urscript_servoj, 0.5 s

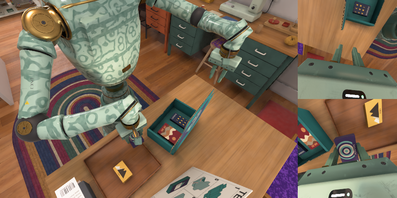R joints 45 46 -59 114 94 -115 111, 397 -223 110, 3 0 -100, -28 -96 -1, 53. L joints 68 30 -54 83 115 -130 0, 534 189 234, 0 -10 -99, -100 -1 1, 30. Torso joints 392. Base. Camera 630 -404 746, -39 47 -79, 77 63 0
servoj([0.7801, 0.8097, -1.0282, 1.9818, 1.6382, -2.0023, 1.9303]) # right
rq_move(132) # right
servoj([1.1868, 0.5213, -0.9415, 1.4498, 2.0097, -2.2710, 0.0083]) # left
rq_move(185) # left
set_torso([0.392])
set_base([0.000, 0.000, 0.0000])

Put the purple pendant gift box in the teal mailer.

servoj([0.9458, 0.3853, -1.0906, 1.5871, 1.6056, -2.0857, 1.7574]) # right
rq_move(156) # right
servoj([1.1820, 0.5206, -0.9396, 1.4492, 2.0037, -2.2678, 0.0041]) # left
set_torso([0.394])
set_base([0.000, 0.000, 0.0002])
